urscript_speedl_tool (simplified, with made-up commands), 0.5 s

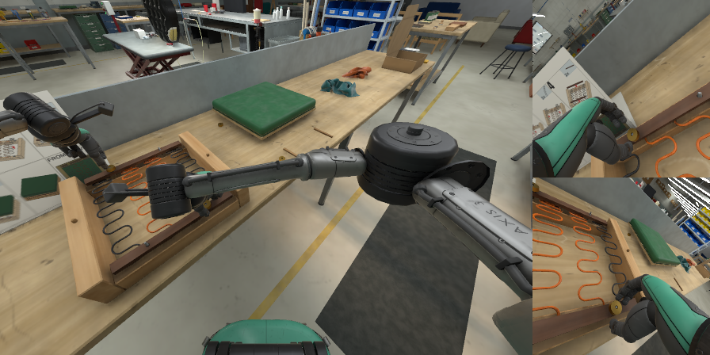R -151 385 265, 0 100 3, -2 -3 100, 34, tips 15 23 124, 24 71 125, 6 71 125, -10 40 66, -21 39 59. L -497 357 402, -3 100 1, 70 3 -72, 34, tips 15 -22 125, 23 -72 125, 6 -71 125, -10 -40 66, -21 -40 59. Base. Head 0 38. Camera 466, 0 73 68, 100 0 0

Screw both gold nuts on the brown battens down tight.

right: speedl(in_tool([0.000, 0.000, 0.000, 0.00, 0.00, 0.00]), a=5)
right: rq_move(166)
right: set_thumb([0.000, 0.000, 0.000])
right: set_index([0.000, 0.000, 0.000])
right: set_middle([0.000, 0.000, 0.000])
right: set_ring([0.000, 0.000, 0.000])
right: set_little([0.000, 0.000, 0.000])
left: speedl(in_tool([0.014, 0.001, 0.016, -0.01, -0.01, -0.40]), a=5)
left: rq_move(164)
left: set_thumb([0.000, 0.000, 0.000])
left: set_index([0.000, 0.000, 0.000])
left: set_middle([0.000, 0.000, 0.000])
left: set_ring([0.000, 0.000, 0.000])
left: set_little([0.000, 0.000, 0.000])
set_base([0.000, 0.000, 0.000])
set_head([0.00, 0.00])
